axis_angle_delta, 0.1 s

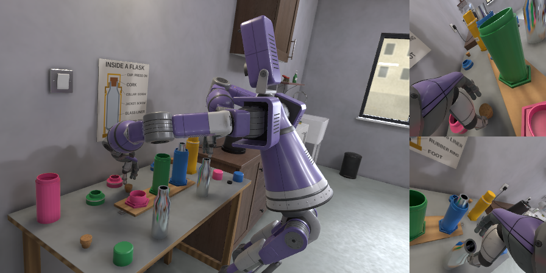R 287 51 211, 1 -1 -100, 71 -70 1, 48, tips 15 15 124, 24 78 125, 7 78 125, -10 40 67. L 548 264 63, 0 0 -100, -26 97 0, 47, tips 15 -16 124, 24 -77 125, 7 -78 125, -10 -40 66. Base. Camera -246 1052 571, 47 -85 -24, -85 -51 13

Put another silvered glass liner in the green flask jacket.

right position: 0.1 0.0 -0.7; rotation: 0.56 0.43 -0.71 0.7; gripper: 4.8; thumb: 0.0 0.0 0.0; index: 0.0 0.0 0.0; middle: 0.0 0.1 0.0; ring: 0.0 0.0 0.0
left position: 0.0 0.0 0.0; gripper: 4.7; thumb: 0.0 0.0 0.0; index: -0.1 0.0 0.0; middle: 0.0 0.0 0.0; ring: 0.0 -0.1 -0.1
